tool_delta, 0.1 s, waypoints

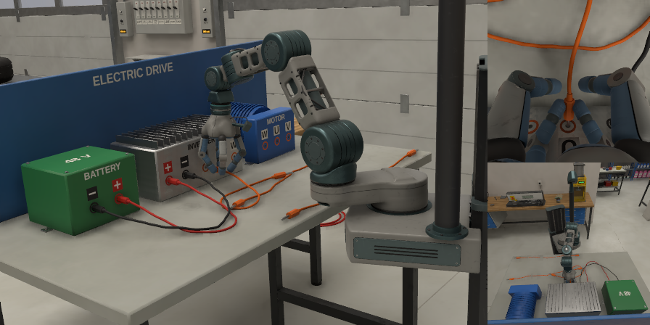R -99 519 1821, -7 100 -2, -99 -7 -12, 29, tips 0 -27 155, 32 0 154, 0 21 157, -19 0 157. Base. Camera 1431, -2 27 96, 100 6 0

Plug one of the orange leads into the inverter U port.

R496503504480480500485t500500500i500500500m500455465r543500465 B500500500
